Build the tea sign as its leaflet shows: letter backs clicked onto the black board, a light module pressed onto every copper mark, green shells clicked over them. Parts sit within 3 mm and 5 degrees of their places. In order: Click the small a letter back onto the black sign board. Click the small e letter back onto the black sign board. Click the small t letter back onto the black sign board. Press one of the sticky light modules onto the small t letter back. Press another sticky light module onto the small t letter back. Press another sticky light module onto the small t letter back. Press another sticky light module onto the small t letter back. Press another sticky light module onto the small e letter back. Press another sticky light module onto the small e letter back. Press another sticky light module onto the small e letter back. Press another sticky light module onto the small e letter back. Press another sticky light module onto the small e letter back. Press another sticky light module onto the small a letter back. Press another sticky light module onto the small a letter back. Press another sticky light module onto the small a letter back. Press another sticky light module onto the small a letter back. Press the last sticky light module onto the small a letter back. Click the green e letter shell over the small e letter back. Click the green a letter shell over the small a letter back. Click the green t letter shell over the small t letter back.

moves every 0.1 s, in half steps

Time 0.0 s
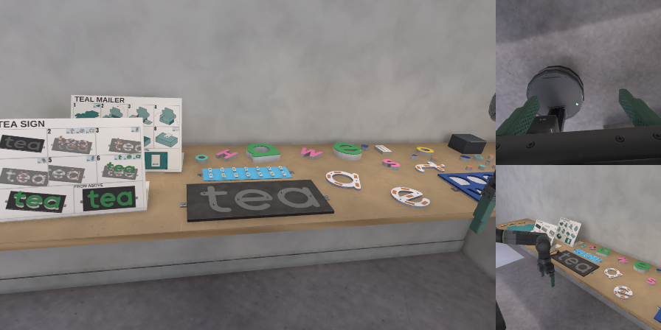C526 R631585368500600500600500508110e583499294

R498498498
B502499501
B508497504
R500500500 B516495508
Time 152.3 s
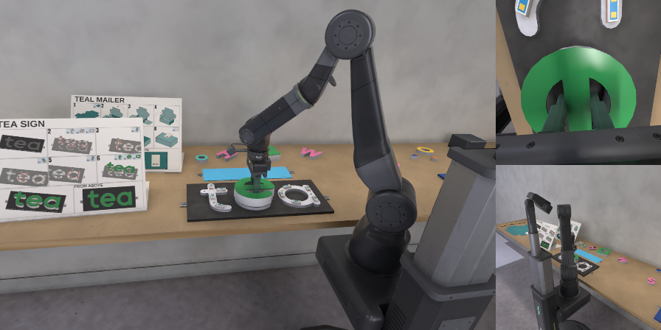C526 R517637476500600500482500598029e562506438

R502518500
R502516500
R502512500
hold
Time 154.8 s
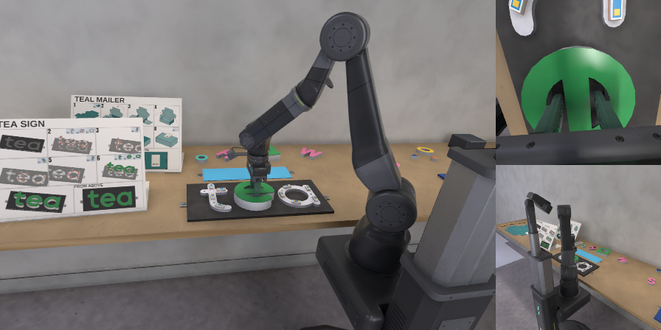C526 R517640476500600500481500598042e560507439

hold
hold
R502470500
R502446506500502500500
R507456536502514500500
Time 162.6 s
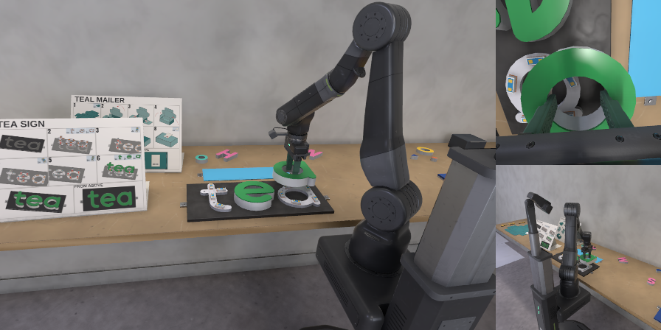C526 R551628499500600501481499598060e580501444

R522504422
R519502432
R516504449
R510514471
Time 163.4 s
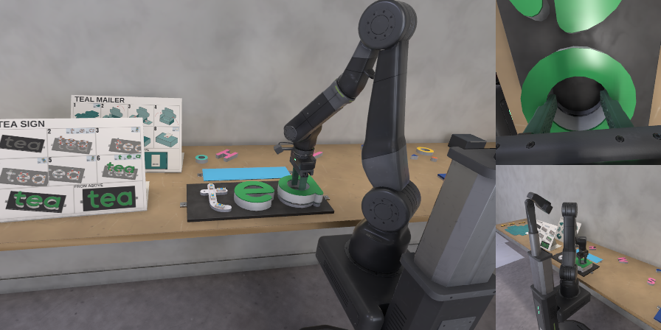C526 R555636483500600500481500598060e581500439

R502520500
R502518500
R502514500
R502508500
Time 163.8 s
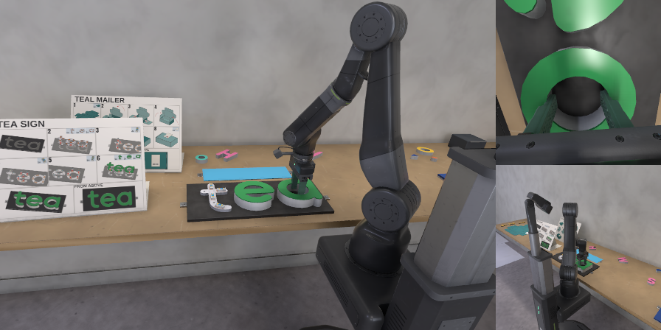C526 R555640484500600500481500598060e578502442

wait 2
R502506500
R502514500
R502520500
R502526500
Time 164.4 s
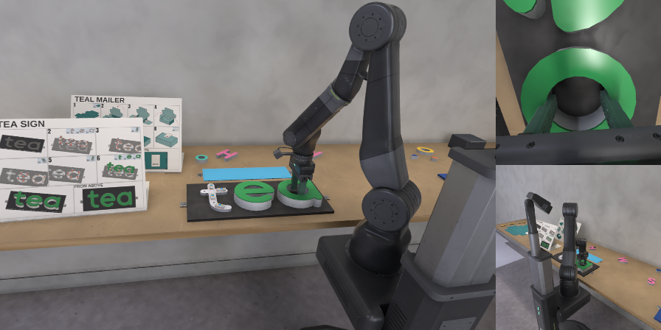C526 R555640484500600500481500598060e577502443

R502526500
hold
hold
R502518500
R502512500
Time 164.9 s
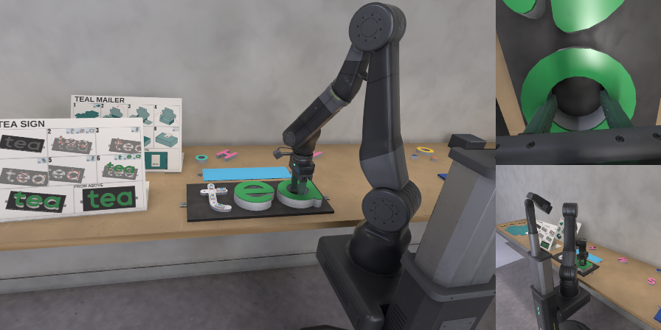C526 R555640484500600500481500598060e577502443

R502504500
R502498500
R502496500
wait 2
R502496500500500500490
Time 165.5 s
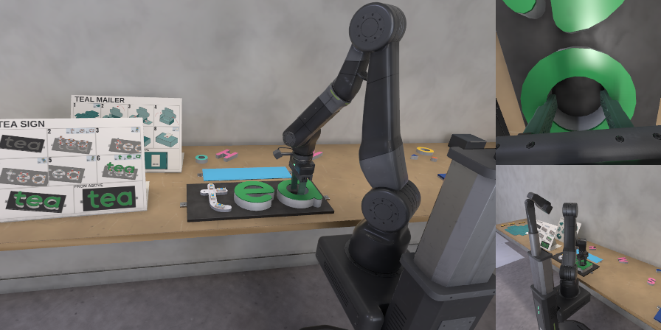C526 R555640484500600500481500598060e578502442

R502496500500500500490
R502496500500500500490
hold
R502498498500500500495
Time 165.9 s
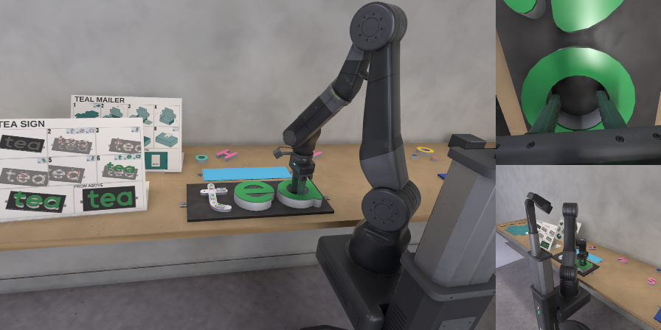C526 R555640484500600500481500598050e578502442

hold
hold
hold
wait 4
R500500502
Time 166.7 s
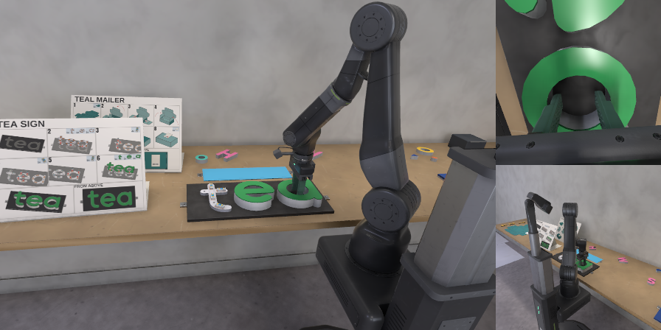C526 R555640483500600500481500598045e578502442

hold
hold
hold
R502472500
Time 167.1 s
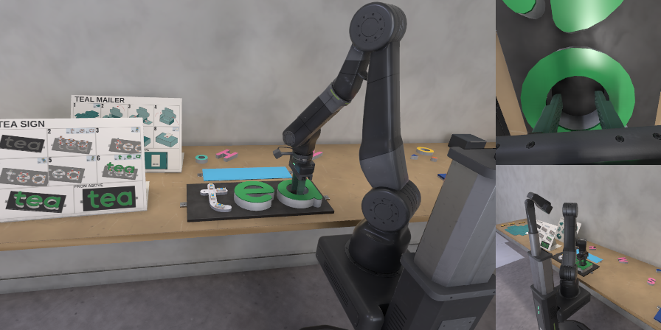C526 R555640484500600500481500598045e578502442

R500442502500502500497
R491428515500514500500
R477430534500528500500
R460432557500542500500
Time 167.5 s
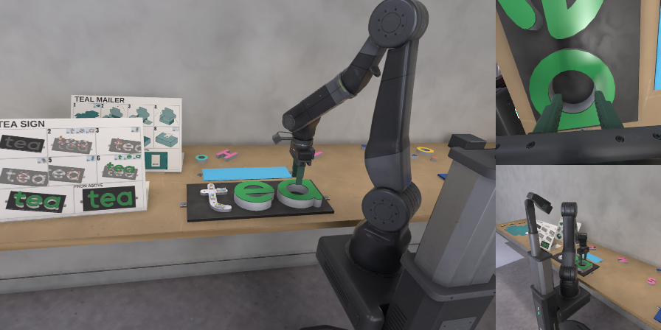C526 R553626487500600500492500600042e586499435

R450434574500552500500
R446436580500558500500
R446436580500562500500
R446434580500562500500
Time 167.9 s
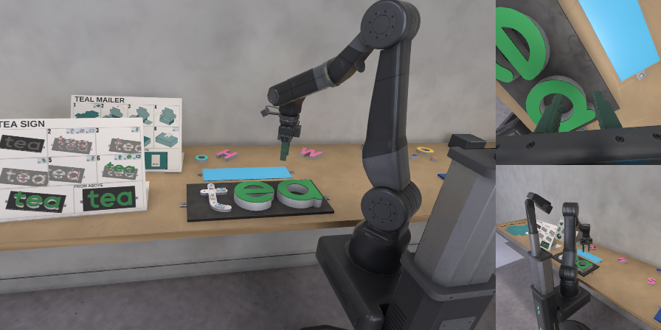C526 R541612504500600500533500594042e582500440

R446434580500560500500
R446436580502560500500
R448438576502558502500
R453444568500552502500
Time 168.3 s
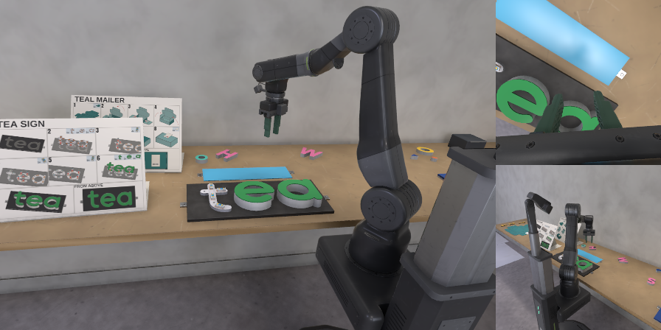C526 R529598522500600500571500570042e575504449

R462452557500544500500
R473466542500532500500
R482476527502522500500
R493486513
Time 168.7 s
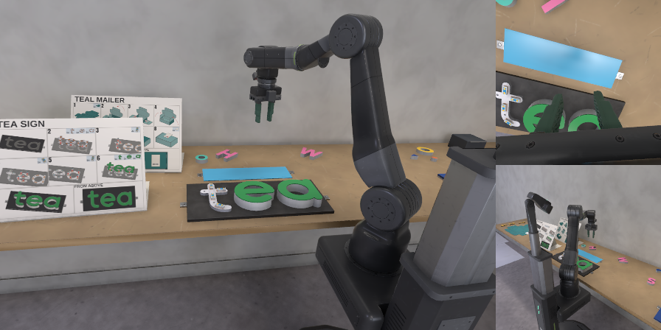C526 R523590531500600500586500551042e570508456

R498496502500502502500
R502498498
hold
hold
hold
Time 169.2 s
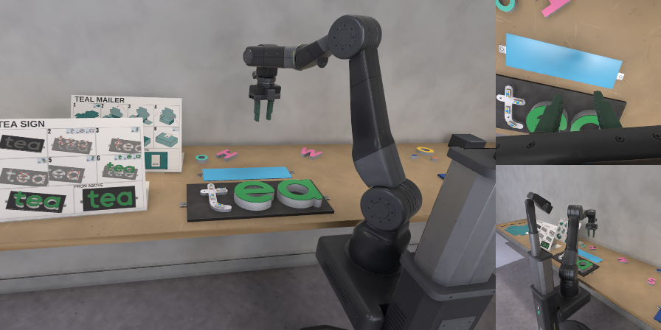C526 R522589532500600500587500549042e570508456

R504498496
hold
hold
R502498498
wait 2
B500501500
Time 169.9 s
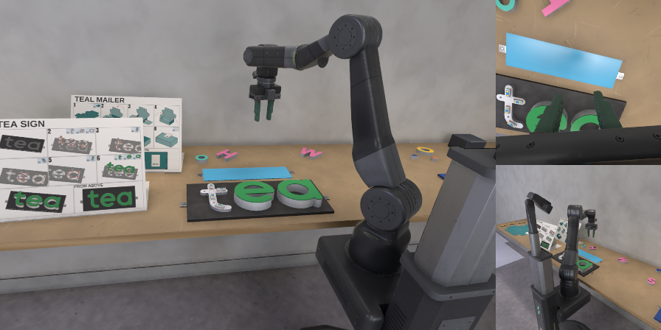C526 R522589532500600500587500549042e570508456

B500505500
B500510500
B500516500
B500521500
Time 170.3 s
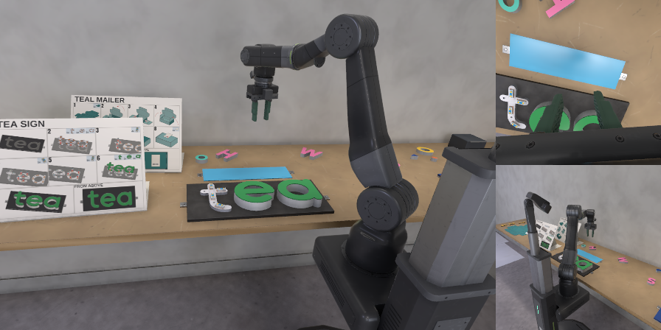C526 R519589531500600500587500549042e567508455

B500526500
B500530500
B500535500
B500540500
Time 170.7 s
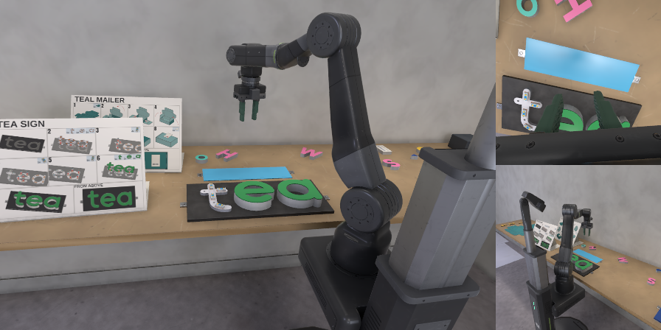C526 R506589529500600500587500549042e554508453

B500545500
B500549501
B500552501
B501556500
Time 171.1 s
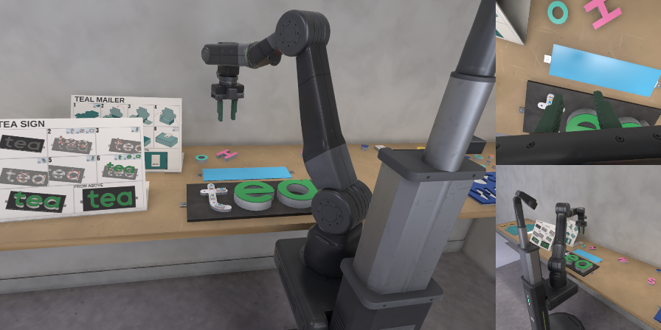C526 R485589525500600500587500549042e533508449

B501559500
B500563500
B500565500
B500568500
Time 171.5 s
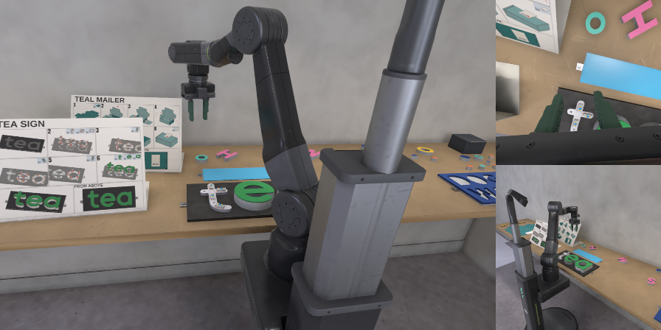C526 R462589521500600500587500549042e507508444

B500570501
B500572501
B500573500
B500574500
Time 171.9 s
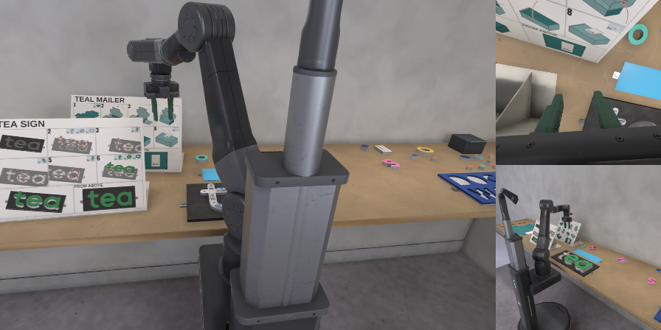C526 R432589515500600500587500549042e476508438

B500574500
B501575501
B501575501
B500574500
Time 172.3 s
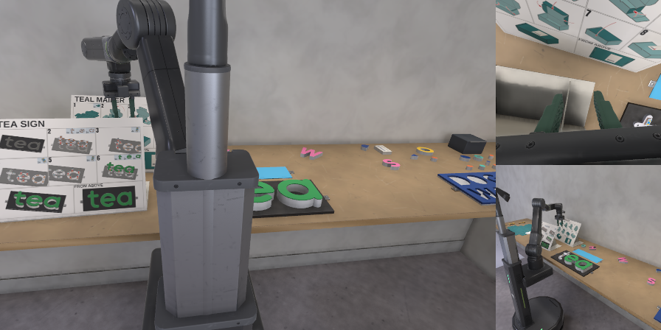C526 R396589508500600500587500549042e444508432

B500573500
B500572500
B500570500
B500568500
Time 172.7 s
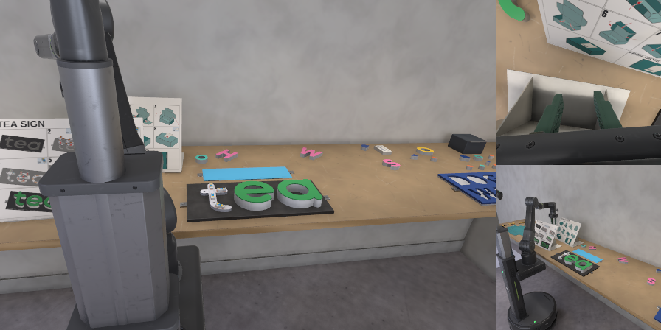C526 R369589503500600500587500549042e413508426

B501566501
B501564501
B500561500
B500557500
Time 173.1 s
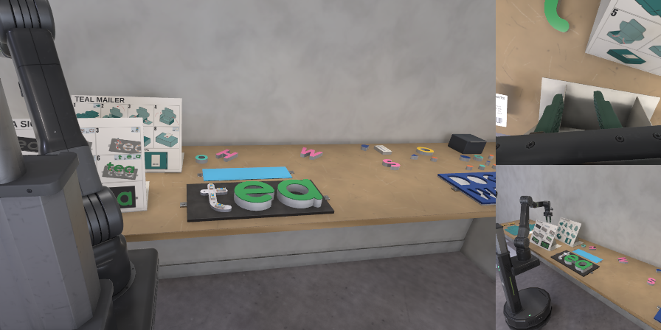C526 R337589497500600500587500549042e386508421

B500553500
B500550500
B500546500
B500541501
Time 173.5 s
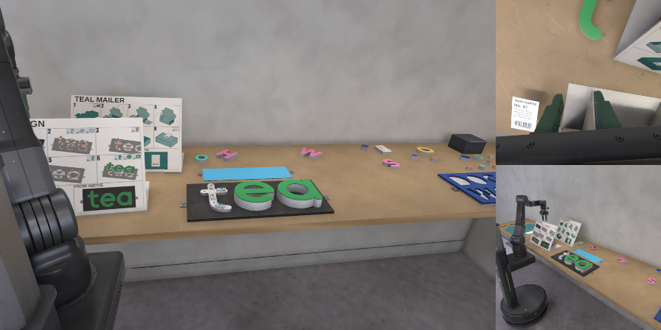C526 R318589493500600500587500549042e364508417

B500536501
B500532500
B500527500
B500522500
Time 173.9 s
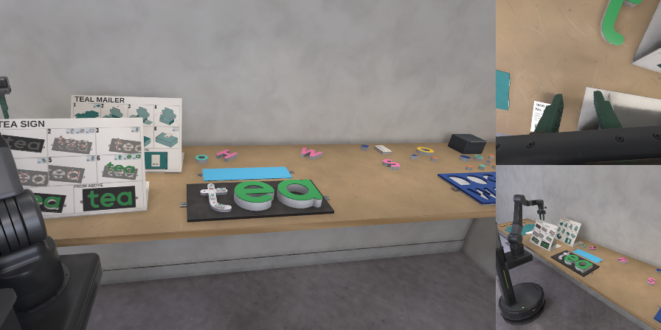C526 R303589490500600500587500549042e351508414

B500517500
B500512500
B500507500
hold
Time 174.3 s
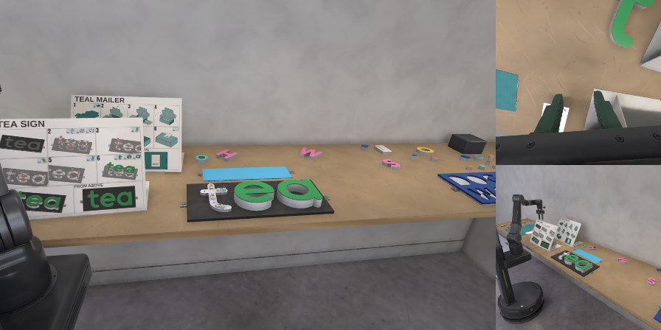C526 R296589489500600500587500549042e345508413

hold
hold
hold
hold
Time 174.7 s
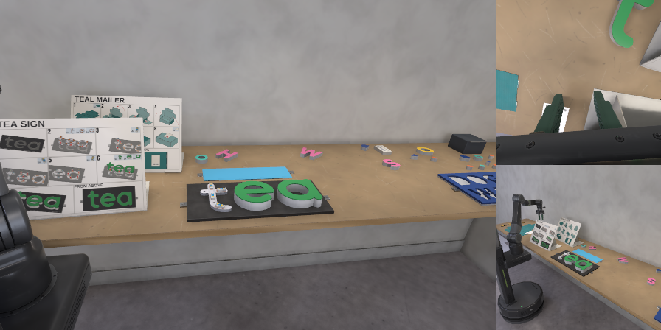C526 R296589489500600500587500549042e345508413

hold
R507512514500504500500
R510528531500508500500
R514546553500514500500
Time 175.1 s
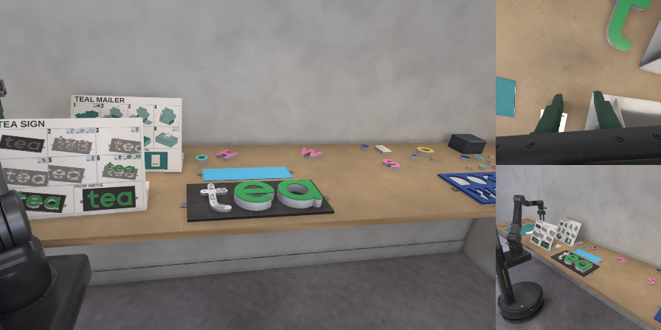C526 R297593493500600500589500546042e344509416

R517558567500518500500
R519566575500520500500
R522570579502522500500
R522570579502522500500
